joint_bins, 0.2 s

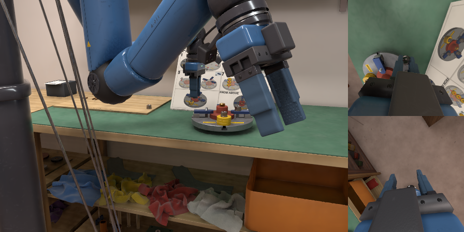R joints 72 -4 136 0 -104 0, 195 -574 226, 14 -44 -89, -95 -31 0, 57. L joints -6 18 88 0 -107 132, 538 171 102, 0 0 -100, 81 59 0, 18. Torso joints 801. Base. Camera -117 -852 337, 46 85 -26, 88 -48 -1

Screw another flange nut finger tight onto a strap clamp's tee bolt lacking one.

128 128 128 128 128 128 155 111 147 100 128 137 160 0 128 128 128 128
